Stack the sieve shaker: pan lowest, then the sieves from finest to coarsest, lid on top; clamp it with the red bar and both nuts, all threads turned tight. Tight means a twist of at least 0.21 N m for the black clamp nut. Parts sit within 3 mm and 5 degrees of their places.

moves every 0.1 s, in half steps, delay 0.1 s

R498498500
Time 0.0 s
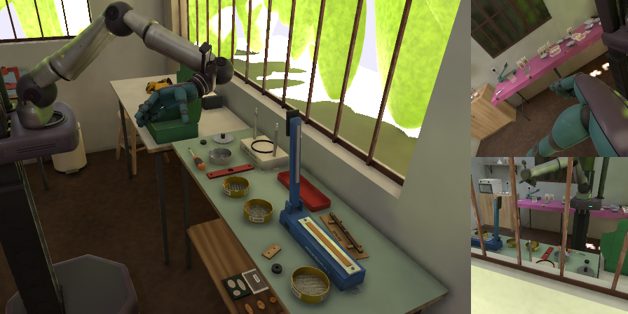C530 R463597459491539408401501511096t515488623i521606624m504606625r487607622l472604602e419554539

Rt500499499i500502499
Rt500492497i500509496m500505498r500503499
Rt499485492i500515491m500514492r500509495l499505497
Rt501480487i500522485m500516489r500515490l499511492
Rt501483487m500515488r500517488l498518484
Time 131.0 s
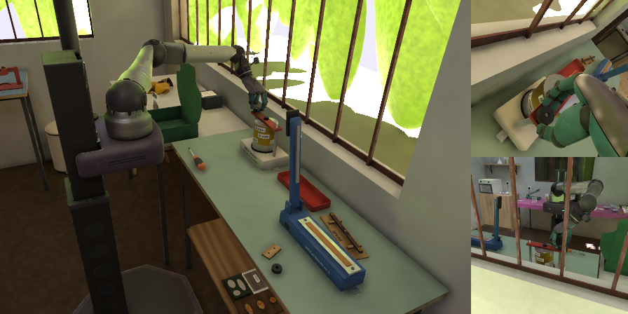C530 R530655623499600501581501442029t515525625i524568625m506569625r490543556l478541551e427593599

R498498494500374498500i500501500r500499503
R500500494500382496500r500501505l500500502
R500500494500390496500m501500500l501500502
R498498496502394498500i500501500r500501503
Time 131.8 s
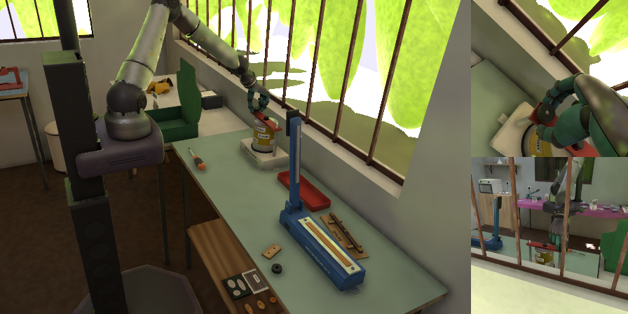C530 R530656622498600499577502564031t515523625i524570625m507570625r490541565l479539558e451548571

R500488502504382500500
R502490500504372500500
R502494498504364502500
R502496496502360502500e594582493
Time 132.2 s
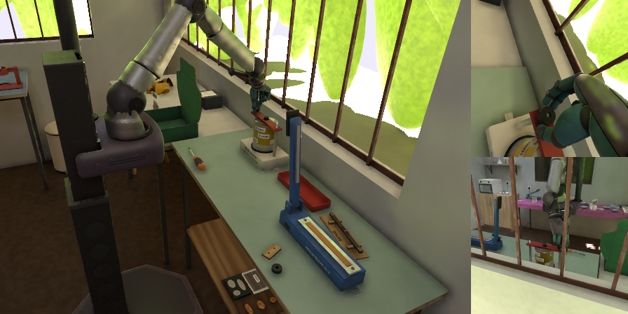C530 R530655623500600499523501597031t515523625i524570625m507570625r490540566l479539560e471547556

R502498496502358502500
R500498494500358502500
R500500494500358502500
R500500492498370502500
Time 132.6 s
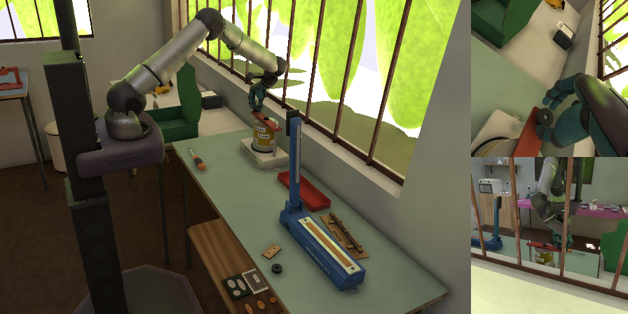C530 R530654624501600500455500589032t515523625i524570625m507570625r490540566l479539560e485561556

R500500492498408502500
hold
hold
hold
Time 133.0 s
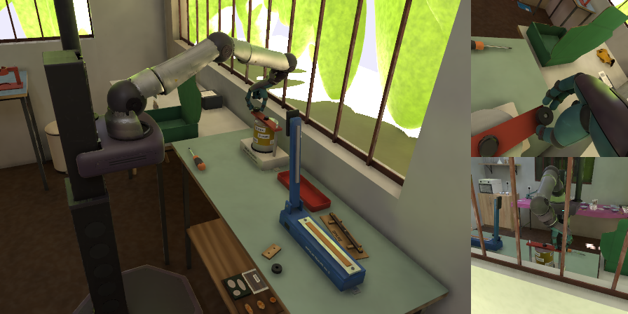C530 R530655623500600500409500540032t515523625i524570625m507570625r490540566l479539560e491578562

hold
Rt500503500i500499500m500499500
R498498496500502500500t500506500i500495500m500495500
R498498496500506500500t500506500
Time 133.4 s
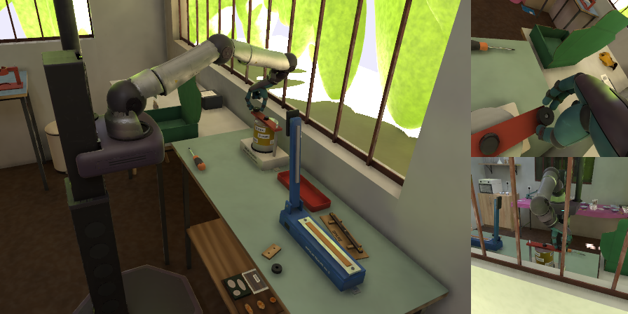C530 R530655623500600500408500539031t515523625i524570625m507570625r490540566l479539560e492579562

R500498496500510500500t500501500i500495500m500495500
R498498498500522500500t501505499i500499500m500499500
R500498498502556500500t502512497i499497499m499496498r500500498l500500498e485440478
R498498498502594500500t502518495i499495498m499494497r500500497l501500497
